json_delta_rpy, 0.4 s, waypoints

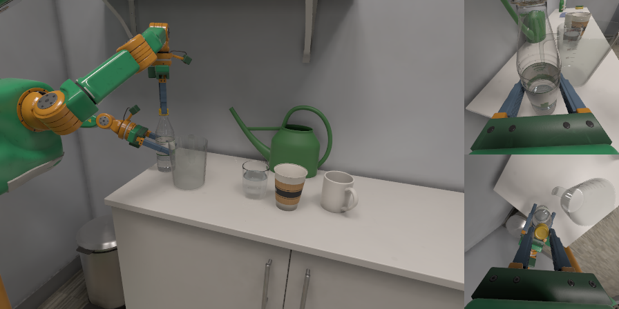R 429 -216 219, 0 0 -100, -81 -58 0, 31. L 434 -233 81, 28 -88 -38, -95 -30 1, 60. Camera -382 -715 442, 88 28 -38, 32 -95 3

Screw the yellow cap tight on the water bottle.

{"right": {"position": {"x": -0.2, "y": -0.9, "z": 0.1}, "rotation": {"roll": -0.2, "pitch": 0.0, "yaw": -35.6}, "grip": 0.00}, "left": {"position": {"x": 0.7, "y": -0.3, "z": -0.6}, "rotation": {"roll": 0.6, "pitch": -0.5, "yaw": 0.0}, "grip": 0.63}}
